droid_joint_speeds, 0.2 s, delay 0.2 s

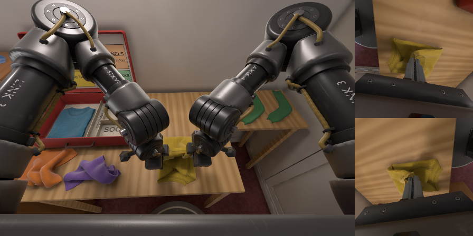R joints 103 2 -114 139 -68 -21 132, 347 -65 112, 20 11 -97, -98 -2 -20, 3. L joints 104 -1 -115 140 -68 -21 139, 339 64 111, 20 -9 -97, 98 4 20, 3. Torso joints 687. Base. Head 0 52. Camera 124 0 626, 62 0 -79, 0 -100 0

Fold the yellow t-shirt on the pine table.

[-0.18, -0.12, -0.14, -0.02, -0.06, -0.25, 0.11, 1.00, -0.15, -0.19, -0.17, 0.00, -0.10, -0.26, 0.22, 0.95, 0.001, 0.000, 0.000, 0.00, 0.00, 0.00]
